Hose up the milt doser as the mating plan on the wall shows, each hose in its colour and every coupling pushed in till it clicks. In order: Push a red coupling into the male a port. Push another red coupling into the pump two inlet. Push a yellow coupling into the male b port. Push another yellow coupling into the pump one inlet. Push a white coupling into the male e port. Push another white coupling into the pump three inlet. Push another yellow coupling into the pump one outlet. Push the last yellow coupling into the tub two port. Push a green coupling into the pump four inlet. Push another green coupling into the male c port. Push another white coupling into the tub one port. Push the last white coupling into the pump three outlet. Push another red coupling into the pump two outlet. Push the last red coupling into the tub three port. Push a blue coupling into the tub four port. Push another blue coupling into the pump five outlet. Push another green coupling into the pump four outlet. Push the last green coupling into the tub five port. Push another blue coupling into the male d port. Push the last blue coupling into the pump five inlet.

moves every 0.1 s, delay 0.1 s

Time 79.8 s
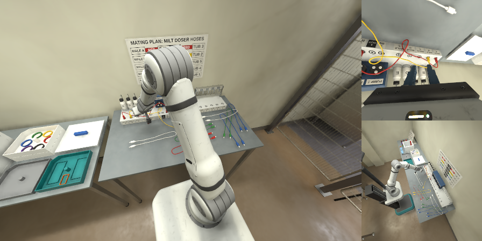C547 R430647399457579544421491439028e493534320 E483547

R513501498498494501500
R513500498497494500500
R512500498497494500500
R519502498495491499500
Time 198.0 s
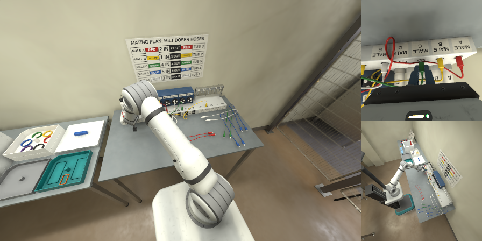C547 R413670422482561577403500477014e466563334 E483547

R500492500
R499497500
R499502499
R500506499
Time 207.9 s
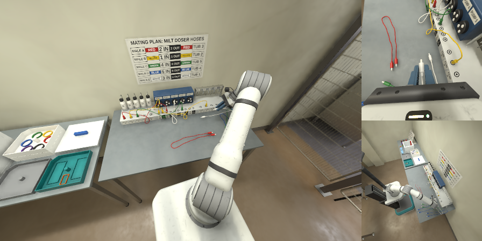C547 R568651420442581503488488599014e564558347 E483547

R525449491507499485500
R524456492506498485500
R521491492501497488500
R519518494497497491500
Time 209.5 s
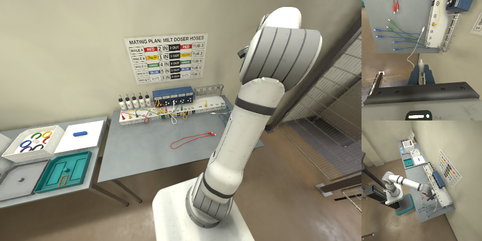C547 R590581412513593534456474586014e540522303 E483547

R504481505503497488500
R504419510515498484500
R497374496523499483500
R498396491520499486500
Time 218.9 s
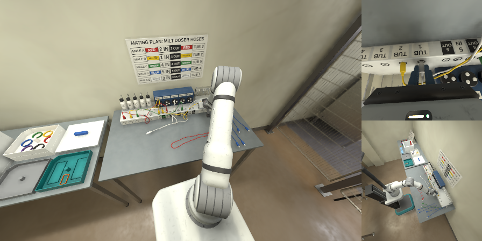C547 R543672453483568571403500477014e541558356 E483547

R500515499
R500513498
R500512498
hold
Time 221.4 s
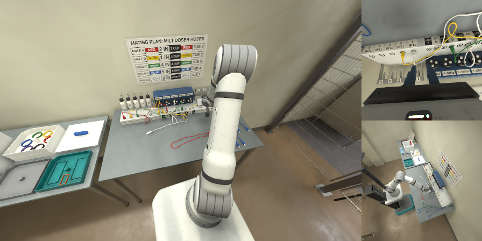C547 R535649431490571569401498487028e533534332 E483547

R473499485491512504500
R486502492495506502500
R492502496
hold
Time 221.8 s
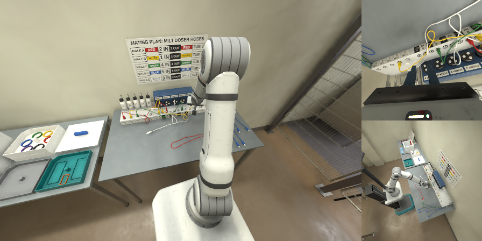C547 R523647423498580560401492507028e525530326 E483547

hold
hold
hold
R489502495497502501500
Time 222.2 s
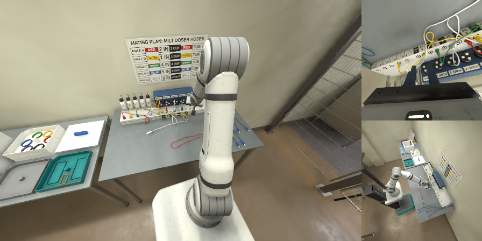C547 R522647423498580559401492507028e525530326 E483547

R477504491494505502500
R467505488492510503500
R464506486490514503500
R463507485488517504500
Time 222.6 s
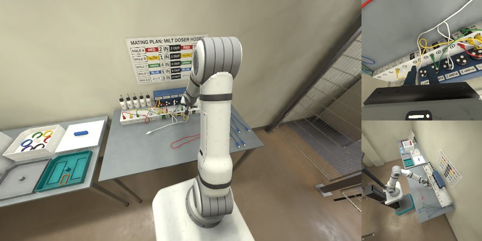C547 R514648420500584554402490515028e521530326 E483547

R462508485486517505500
R463509485485516507500
R464508486485514509500
R466507487485513510500
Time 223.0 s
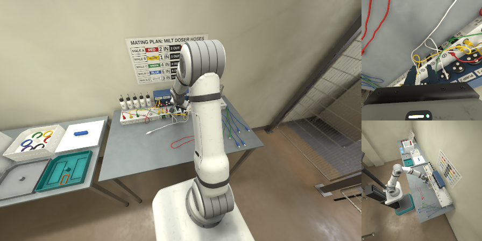C547 R497652413505594534410489543028e512532327 E483547

R468507487485512511500
R470507488484511512500
R472507489484510513500
R473507490485510514500
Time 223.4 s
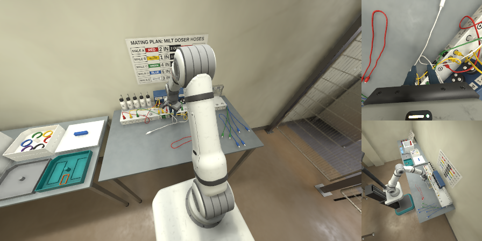C547 R484654408494599512421488560028e508536332 E483547

R474507490485509514500
R476507491485509515500
R477507492485509515500
R478507492485508515500
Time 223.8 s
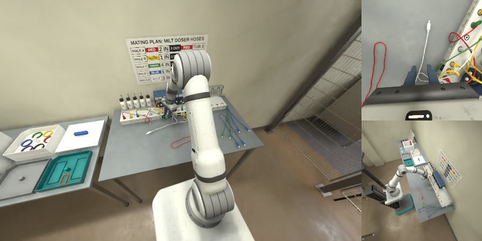C547 R473657404475597493433488573028e507541338 E483547

R478507492485508515500
R479507492485508516500
R478509491486507516500
R473513489485506516500
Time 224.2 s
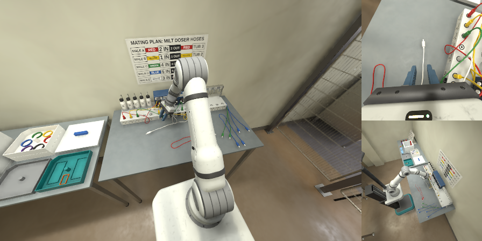C547 R464660400453586477444492583028e508547345 E483547

R467518487486504515500
R465525487489499510500
R468530487493496504500
R478528491496496500500
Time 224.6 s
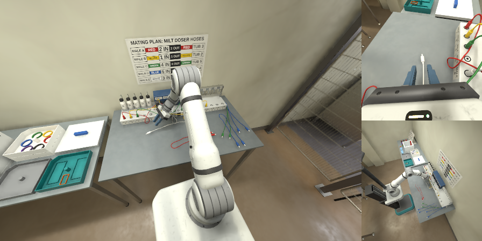C547 R451669395440571465447498585028e504558353 E483547

R489521495
R497511498499499500500
hold
hold
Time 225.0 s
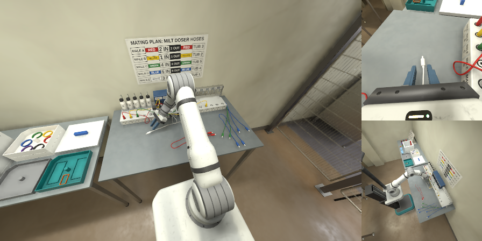C547 R446676393441570460445501583028e499566357 E483547

hold
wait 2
R495502497
R489505493
R484510489
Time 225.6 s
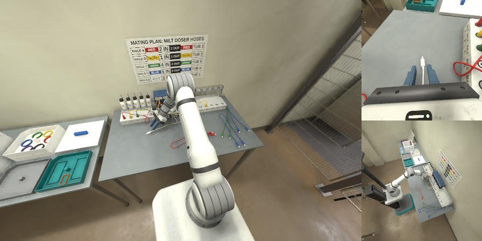C547 R445677392441571461445500583028e499566357 E483547

R483515489500499500500
R488519492
R493520496
R497516498
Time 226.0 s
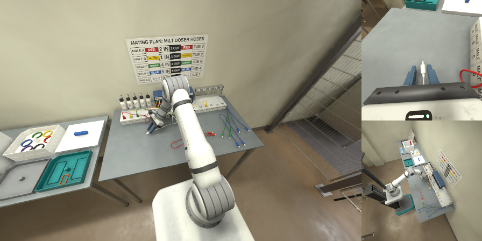C547 R440684389442571460444501583028e495569357 E483547

R499511499
R500505500
R500503500501500500472
hold
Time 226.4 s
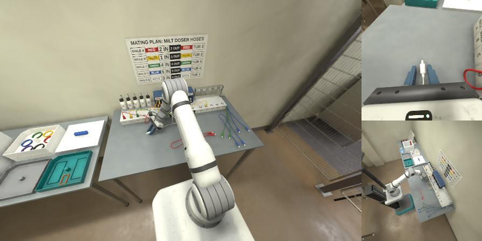C547 R439687389441570460444500583028e493572359 E483547

hold
hold
R498503503
hold
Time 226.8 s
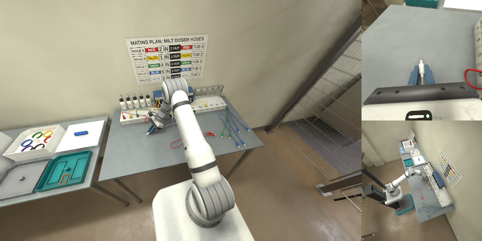C547 R439687388442570460444500583014e493572359 E483547

hold
hold
R500490501502501500500
R502477502504500500500
R510462505510497497500
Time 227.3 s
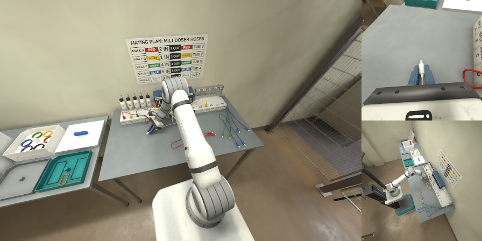C547 R439686388441571461444500583014e494571358 E483547

R518457507517494493500
R522462510523490488500
R522472510525487485500
R523478512526486484500
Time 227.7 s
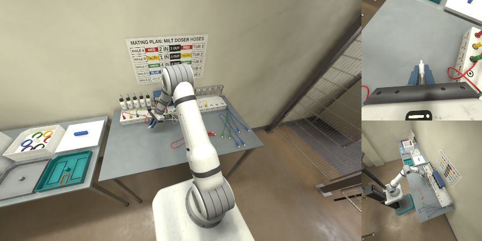C547 R446669392453585476435485574014e497554348 E483547

R525480513527486485500
R528482515528485485500
R530483517528484485500
R532485520527483486500
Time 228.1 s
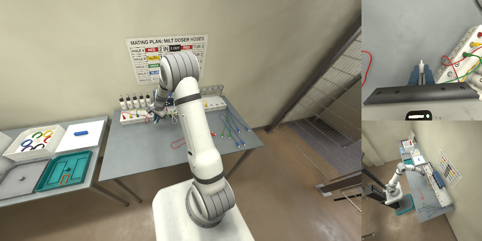C547 R457661398475597504417476551014e499541335 E483547

R535486522527483487500
R538488526527481489500
R539490529526480491500
R540494532525479491500
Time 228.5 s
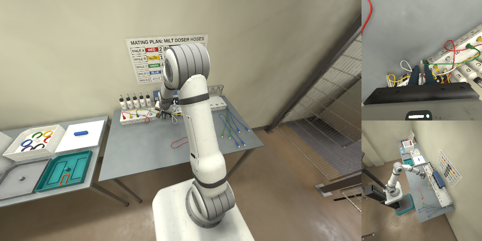C547 R471655407484592536404477517014e504534327 E483547

R539497534525479490500
R538501538525480488500
R537506543524482488500
R533513548517490491500
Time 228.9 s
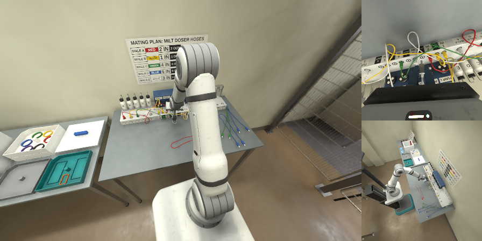C547 R486655422482577561402491482014e510534330 E483547

R524519549510497495500
R512521540
R504521527502501500500
R501517513
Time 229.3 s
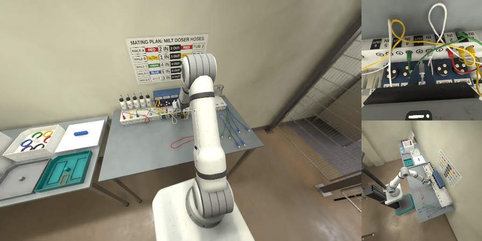C547 R494661438483570569403500476014e513544343 E483547

R500514504
R500509500
R500506500
R500503500
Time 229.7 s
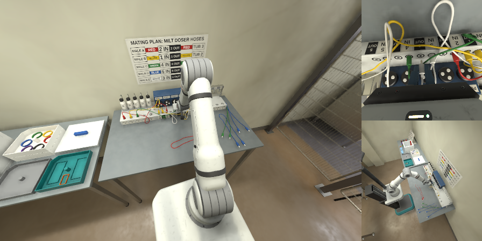C547 R494667441483569570403500477014e513549348 E483547

hold
hold
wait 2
R501503500
R501507500
